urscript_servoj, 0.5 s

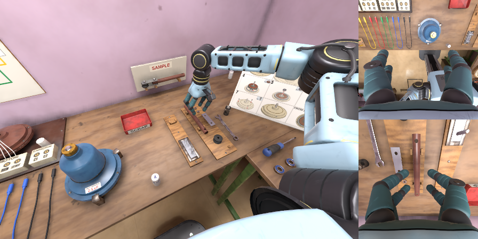R joints 118 55 -123 96 106 -80 -56, 498 -296 108, -1 0 -100, -2 100 0, 35, tips 19 -26 131, 19 26 131, -19 26 131, -19 -26 131. L joints 160 31 -129 70 -39 115 -60, 412 240 459, 0 0 -100, 0 -100 0, 112, tips 19 66 131, 19 -66 131, -19 -66 131, -19 66 131. Torso joints 617. Base. Head -25 47. Camera 126 -34 516, 62 -29 -73, -42 -91 0
servoj([2.0671, 0.9521, -2.1431, 1.6669, 1.8414, -1.3958, -0.9829]) # right
rq_move(175) # right
set_thumb([0.019, -0.026, 0.131]) # right
set_index([0.019, 0.026, 0.131]) # right
set_middle([-0.019, 0.026, 0.131]) # right
set_ring([-0.019, -0.026, 0.131]) # right
servoj([2.7978, 0.5380, -2.2550, 1.2221, -0.6767, 2.0109, -1.0493]) # left
rq_move(0) # left
set_thumb([0.019, 0.066, 0.131]) # left
set_index([0.019, -0.066, 0.131]) # left
set_middle([-0.019, -0.066, 0.131]) # left
set_ring([-0.019, 0.066, 0.131]) # left
set_torso([0.617])
set_base([0.000, 0.000, 0.0000])
set_head([-0.4364, 0.8205])

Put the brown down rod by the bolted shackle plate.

servoj([2.0050, 0.9602, -2.1474, 1.6691, 1.7989, -1.3367, -0.9854]) # right
set_base([0.000, 0.000, -0.0001])
